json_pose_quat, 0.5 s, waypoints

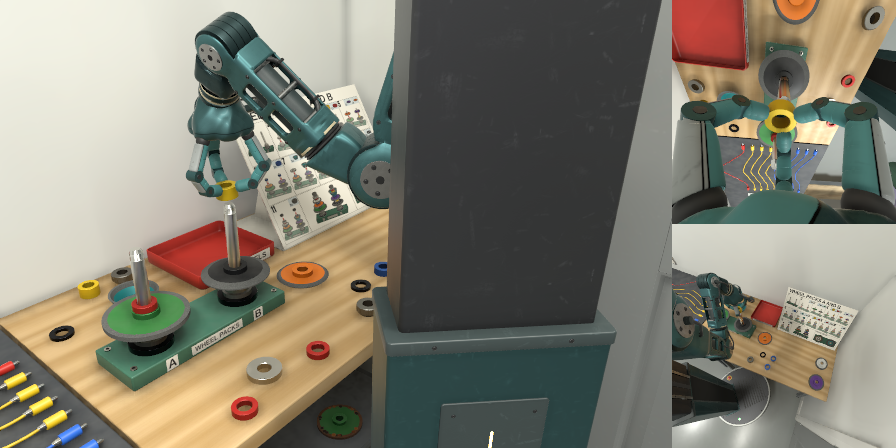R 221 309 218, 0 0 -100, -92 -38 0, 30, tips 0 -27 136, 18 10 135, -19 11 136. Base. Camera -628 198 541, 91 -6 -41, -7 -100 -1
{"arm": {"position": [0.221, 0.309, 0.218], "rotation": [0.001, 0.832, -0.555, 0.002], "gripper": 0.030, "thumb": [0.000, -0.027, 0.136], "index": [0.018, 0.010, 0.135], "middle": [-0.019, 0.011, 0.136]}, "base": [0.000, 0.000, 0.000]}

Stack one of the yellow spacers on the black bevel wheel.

{"arm": {"position": [0.219, 0.306, 0.164], "rotation": [0.000, 0.832, -0.555, 0.002], "gripper": 0.016, "thumb": [0.000, -0.019, 0.132], "index": [0.008, 0.005, 0.129], "middle": [-0.008, 0.004, 0.129]}}
